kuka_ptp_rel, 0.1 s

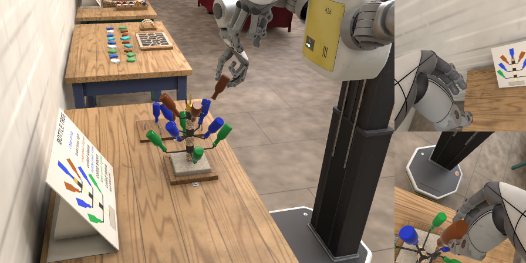R joints 91 44 -78 133 99 -71 -62, 451 -12 1101, 48 1 -88, -85 26 -46, 26, tips 15 29 134, 26 71 135, 7 71 135, -11 47 60. L joints 105 102 -77 110 -90 79 -119, 529 384 1345, 7 -16 -99, -91 -42 0, 39, tips 14 -23 134, 26 -78 136, 7 -78 136, -11 -43 71. Torso joints 819. Base. Camera 824 1168 1577, -20 -85 -48, -97 22 1

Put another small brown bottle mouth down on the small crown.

R: PTP_REL {A1 0.05, A2 -0.04, A3 0.12, A4 -0.11, A5 0.13, A6 -0.07, A7 -0.05}
R: GRIP(10.8)
L: PTP_REL {A1 0.04, A2 -0.05, A3 0.03, A4 0.05, A5 -0.02, A6 0.07, A7 0.09}
